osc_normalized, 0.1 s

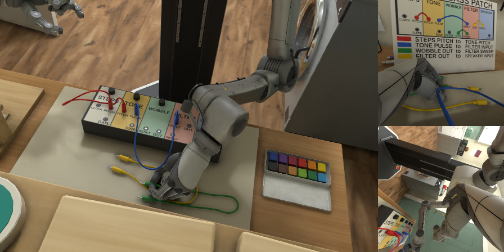R 382 -231 972, 24 90 -35, -97 26 1, 39, tips 13 13 128, 16 89 130, 6 47 80, -11 44 72. L 640 45 768, 9 -64 -76, -100 -8 -5, 0, tips 18 -41 123, 19 -61 124, 7 -47 77, -11 -44 69. Base. Camera 1006 137 1466, -62 -5 -78, -20 98 10

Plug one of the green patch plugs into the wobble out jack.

[0.000, 0.000, 0.000, 0.000, 0.000, 0.000, 0.25, 0.000, 0.000, 0.000, 0.000, 0.000, 0.000, 0.000, 0.000, 0.000, 0.000, 0.000, 0.000, 0.013, 0.014, 0.021, 0.000, 0.000, 0.000, 1.00, 0.000, 0.024, 0.008, -0.001, -0.018, 0.015, 0.000, -0.001, -0.010, 0.000, 0.000, -0.008, 0.000, 0.000, 0.000]
